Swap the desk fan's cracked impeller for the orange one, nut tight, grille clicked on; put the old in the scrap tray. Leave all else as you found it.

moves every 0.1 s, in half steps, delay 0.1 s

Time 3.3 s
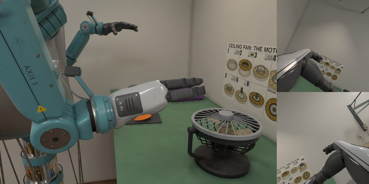C517 R509529346560516579578467447096t515488623i521606624m504606625e451466305 L479500502559526424419519444096t515512623i521394624m504394625e382547526

hold
R500500502
R503502506498498500500
R507506515496494503500
R513512526494488503500
R517516538492484503500
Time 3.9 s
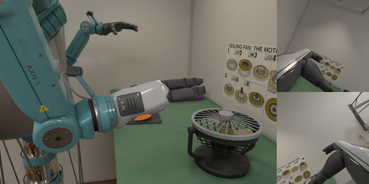C517 R510530348558517580579467449096t515488623i521606624m504606625e452466305 L479500502559526424420519444096t515512623i521394624m504394625e382547526

R519520547491480506500
R520524557489476506500
R522526567487472506500
R521528575483468505500
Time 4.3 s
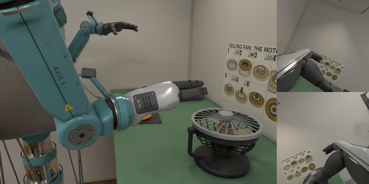C517 R513534358545524586587467463096t515488623i521606624m504606625e456469305 L479500502559526424420519444096t515512623i521394624m504394625e382547526

R519530584478466504500e538516509
R518532588476464502500e543516511
R514532591476462500500e541524511
R512532591473462499500e536528510
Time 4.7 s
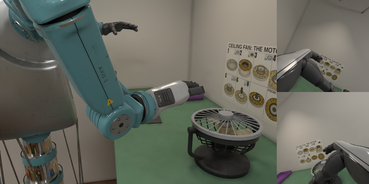C517 R516541375523538590594466491096t515488623i521606624m504606625e464473307 L479500502559526424420519444096t515512623i521394624m504394625e382547526

R512530591471462495500e537530512
R512526589468462491500e537532514
R513522585468464489500e535534514
R516516578467468486500e536538518
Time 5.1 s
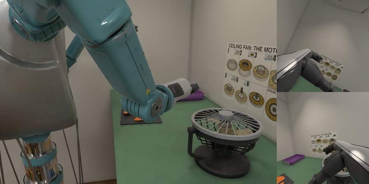C517 R518549394499556583590465524096t515488623i521606624m504606625e472479309 L479500502559526424420519444096t515512623i521394624m504394625e382547526

R521512573467470484500e533538516
R526506565466474482500
R528502556469480483500
R531496549469486485500
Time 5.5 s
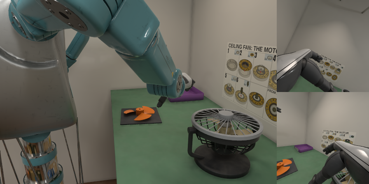C517 R522552410490575566578465552096t515488623i521606624m504606625e479488313 L479500502559526424420519444096t515512623i521394624m504394625e382547526

R533494539470494489500e520554519
R533492527473504495500e516560520
R535492514476516502500e509566519
R540486505480526503500e508564523
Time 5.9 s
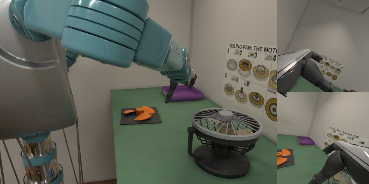C517 R529552418492588547572472563096t515488623i521606624m504606625e483500317 L479500502559526424420519444096t515512623i521394624m504394625e382547526

R542484495485538505500e504562524
R544484486489546506500e503562526
R546480476493554507500e501560528
R547476465497558507500e499558529
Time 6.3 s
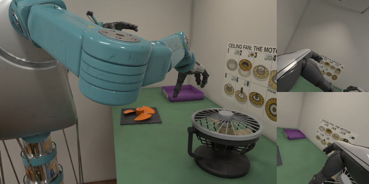C517 R538549417499592538587482546096t515488623i521606624m504606625e484513321 L479500502559526424420519444096t515512623i521394624m504394625e382547526

R543476458501562506500e497556529
R538478451505564507500e495552527
R533480445509564506500e495546527
R526484443509562506500e492542526
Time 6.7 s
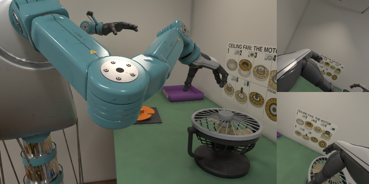C517 R547544408510592537599487504096t515488623i521606624m504606625e484525327 L479500502559526424419519444096t515512623i521394624m504394625e382547526

R518486442509558506500e494536525
R513490445511552504500e492532522
R507494450511548504500e493528519
R502496455509542505500e495522517
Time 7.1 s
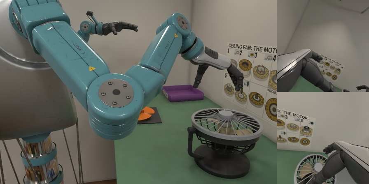C517 R552541395522590538592493462096t515488623i521606624m504606625e482533332 L479500502559526424419519444096t515512623i521394624m504394625e382547526

R500496464507534505500e497518515
R497498472505526503500e498512513
R499498482504518501500e497508509
R498500490502510500500
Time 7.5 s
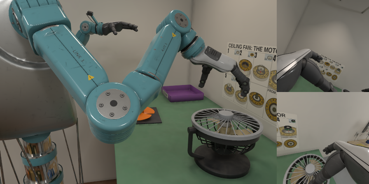C517 R552540387529588537579499439096t515488623i521606624m504606625e481537335 L479500502559526424420519444096t515512623i521394624m504394625e382547526

R499500496500504500500
hold
hold
hold
Ri499500500m500491500
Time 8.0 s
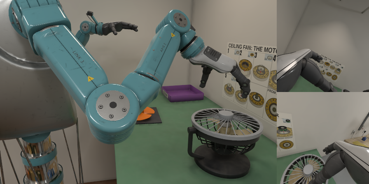C517 R552540386531588536576500435096t515488623i521606624m504606625e480537335 L479500502559526424420519444096t515512623i521394624m504394625e382547526

Ri497500500m500470494
Ri495500500m501448474
Ri495500500m502450454
Rm501471458
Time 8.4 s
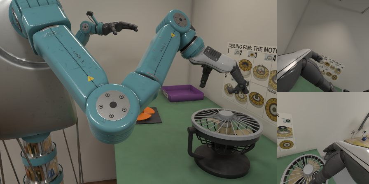C517 R552540386531588536576500435080t515488623i517605624m505561609e481537335 L479500502559526424419519444096t515512623i521394624m504394625e382547526

hold
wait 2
Rm500500499
hold
R500502500t500501501i500494502
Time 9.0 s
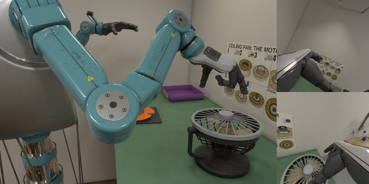C517 R552540386531588536576500435072t515488623i515605624m506543575e481537335 L479500502559526424419519444096t515512623i521394624m504394625e382547526

R505518505t500507502i500490502
R508536511t500512501
R510548512i500495500
R512552512t500503500i500497500
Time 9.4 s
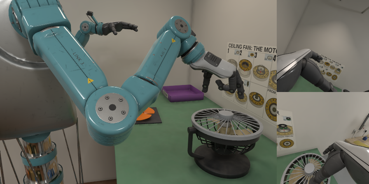C517 R553545387531588536576500435058t515497625i515596626m506543574e480539336 L479500502559526424420519444096t515512623i521394624m504394625e382547526

R510546512t500501500
R508536509t500503501i500495501
R503520506t500499500i500500499
R500508502t500502500i500499500
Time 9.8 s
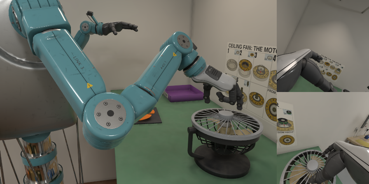C517 R556554389531588536576500435052t515500625i515591626m506543574e477542338 L479500502559526424420519444096t515512623i521394624m504394625e382547526

Rt500511501i500490501m500500497
Rt500501500i500501500m501500500
Rt500502500i500496500m501500500
Rt500495499i500507499m500500501
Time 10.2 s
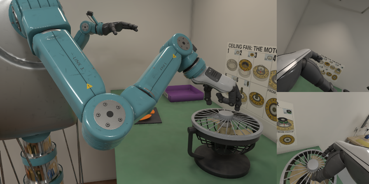C517 R555554389531588536576500435047t515504625i515588626m506543573e477542338 L479500502559526424420519444096t515512623i521394624m504394625e382547526

hold
Rt500497499
R502500500i500500499
R509510506t500505500i500493500
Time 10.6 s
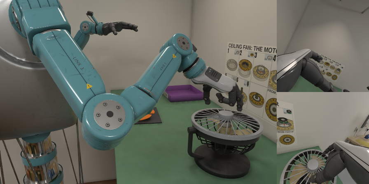C517 R555554389531588536576500435053t515501624i515593626m506543574e477542338 L479500502559526424419519444096t515512623i521394624m504394625e382547526

R517524515t500511500i500488500
R522534519t500512500i500487500
R519534517498500500500t500511500i500488500
R513530514t500510500i500488500
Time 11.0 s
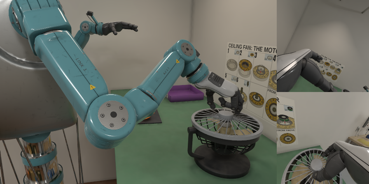C517 R559559392531588536576500435035t515511624i515580625m506543574e478544341 L479500502559526424420519444096t515512623i521394624m504394625e382547526

R510522508500500500500t500509500i500488500
R505512505t500509500i500489500
R501506504t500502500i500498500
Rt501511497i502486496m500500499
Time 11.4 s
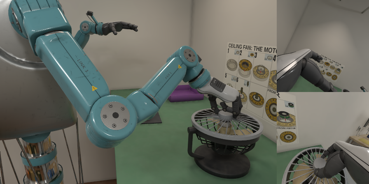C517 R561562393531588535576500435023t515519625i515571626m506543574e478545343 L479499501559526424419519444096t515512623i521394624m504394625e382547526

Rt503527492i505471489m500500497
R500504502t504541484i507458480
Rm500500497
Rt504541484i505459480m500500497
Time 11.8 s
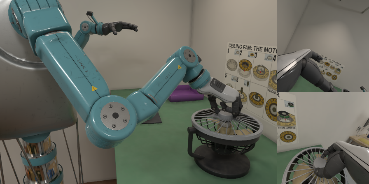C517 R561563393531588535576500435021t515521624i516570625m506543571e478545343 L479500501559526424419519444096t515512623i521394624m504394625e382547526

Rm500500497
Rm500500497
hold
Ri506458480m500500497
hold
Rm500500497
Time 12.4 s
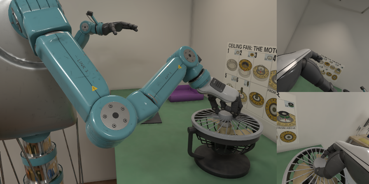C517 R561563393530588536576500435021t515521624i516570625m506544566e478545344 L479500501559526424420519444096t515512623i521394624m504394625e382547526

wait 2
Rt506541483m500502499
R500494502
R500482502e509490494
R500466502
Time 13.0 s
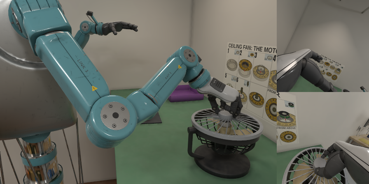C517 R561563394530588535576500435021t515521624i516570625m506545563e478545344 L479500501559526424420519444096t515512623i521394624m504394625e382547526

R498452502
R498464500
R502474498
R502486498
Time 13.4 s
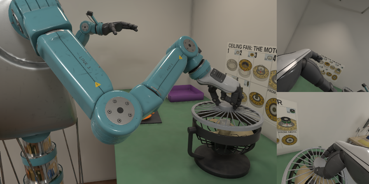C517 R561555394531588536576500435022t516521624i516570625m506546563e481542343 L479500502559526424420519444096t515512623i521394624m504394625e382547526

hold
hold
hold
hold
R498502533500494500500
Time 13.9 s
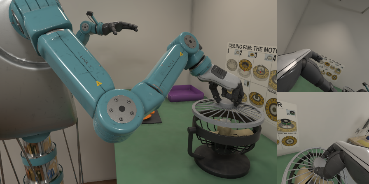C517 R561554394530588536576500435022t516521624i516570625m506546563e482542343 L479500502559526424420519444096t515512623i521394624m504394625e382547526

R495502566500488500500
R496502590500486500500
R495502600500484500500
R494502605500482500500
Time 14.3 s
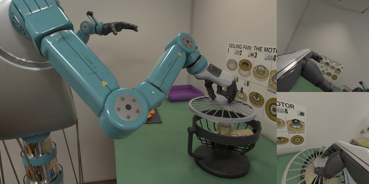C517 R560554405528588537580500440022t516521624i516570625m506546563e484543351 L479500502559526424420519444096t515512623i521394624m504394625e382547526

R494502605500482498500e522500565
R494502605500482498500e520496566
R496502604500482500500e516496568
R496504604500482500500t504540484e513494571
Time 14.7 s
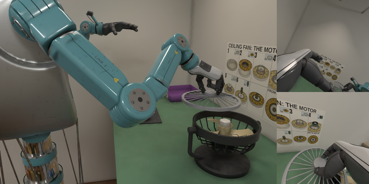C517 R559555428523589540587499451022t516521624i516570625m506546563e489544365 L479500502559526424420519444096t515512623i521394624m504394625e382547526

R494510603500482500500e508494568
R496532590502482500500e499500551
R496560572502480500500
R498586545500480498500
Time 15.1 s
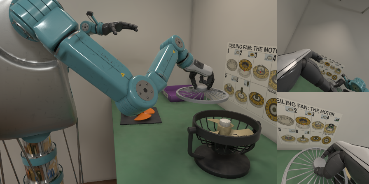C517 R558558449518589542593499463022t516521624i516570625m506546563e491543379 L479500502559526424420519444096t515512623i521394624m504394625e382547526

R498600525500482498500
R500604512500484500500
R500600510500486500500
R499592506502490500500
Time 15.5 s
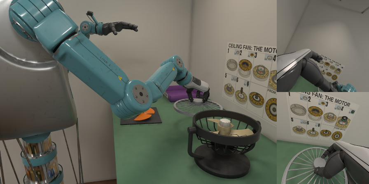C517 R558577456512589544597499476022t516521624i516570625m506546563e487546381 L479500501559526424420519444096t515512623i521394624m504394625e382547526

R500582502502492500500e488508502
R500568498e492504503
R500550498e495504505
R498528500500500500500
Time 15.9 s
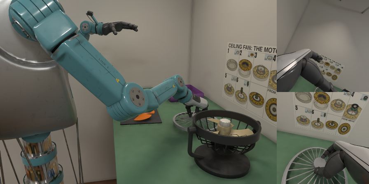C517 R558594458509589545598499482022t516521624i516570625m506546563e484548382 L479499502559526424420519444096t515512623i521394624m504394625e382547526

R500508500
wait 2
Rt501522494i503477493
Rt499500500i500499500
Rt500499500i500501500
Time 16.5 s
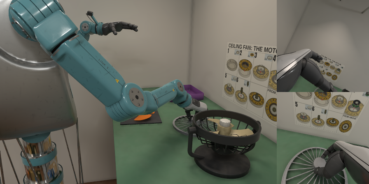C517 R558598458509589545598499482023t517520624i516571625m506546563e484549382 L479500502559526424420519444096t515512623i521394624m504394625e382547526

Rt500499500i500502500
Rt500499500i500502500
Rt500498500i500502500
Rt499492500i500508500m500499504
Rt499489500i500513500m500498507
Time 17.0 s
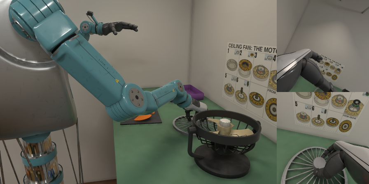C517 R558598457509589545598499482028t517517624i516574626m506545563e484549382 L479500502559526424419519444096t515512623i521394624m504394625e382547526

Rt499486500i500516500m500498507
R500496500t499487500i499514500m500499507
R499480496500498500500i500508500
R499464492t500496500
